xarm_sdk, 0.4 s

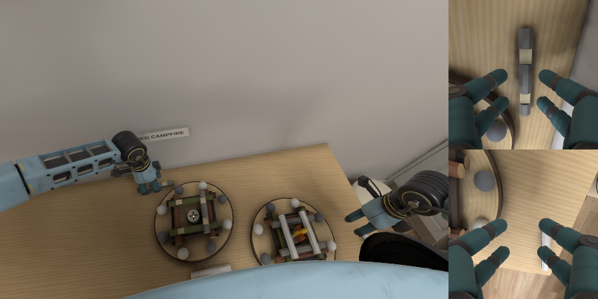R 192 -419 869, 0 1 -100, 22 -98 -1, 34, tips 19 -25 131, 19 25 131, -19 25 131, -19 -25 131. L 457 170 805, 0 0 -100, 100 4 0, 34, tips 18 25 131, 19 -25 131, -19 -25 131, -19 25 131. Base. Camera 121 -15 1464, 54 -11 -84, -19 -98 0
right.set_servo_cartesian([191.8, -419.3, 869.4, -179.5, -0.4, 12.5])
right.set_gripper_position(259)
right.move_thumb(18.7, -25.2, 130.9)
right.move_index(18.6, 25.0, 131.3)
right.move_middle(-18.6, 25.1, 130.8)
right.move_ring(-18.6, -24.8, 131.0)
left.set_servo_cartesian([456.9, 169.6, 805.0, 179.9, -0.2, 92.5])
left.set_gripper_position(256)
left.move_thumb(18.2, 24.7, 131.4)
left.move_index(18.6, -25.1, 131.2)
left.move_middle(-18.6, -25.1, 131.1)
left.move_ring(-18.6, 24.6, 131.5)
base.move(0.0, 0.0, 0.0)

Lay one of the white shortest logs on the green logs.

right.set_servo_cartesian([119.4, -484.2, 826.4, -180.0, -0.1, 15.4])
right.set_gripper_position(261)
right.move_thumb(18.7, -25.1, 130.9)
right.move_index(18.6, 25.6, 131.4)
right.move_middle(-18.6, 26.1, 130.7)
right.move_ring(-18.6, -25.8, 131.0)
left.set_servo_cartesian([457.2, 169.7, 804.9, 179.7, -0.2, 92.5])
left.move_index(18.6, -25.2, 131.1)
left.move_middle(-18.6, -24.6, 131.0)
left.move_ring(-18.6, 24.7, 131.4)
base.move(-0.2, -0.1, 0.0)
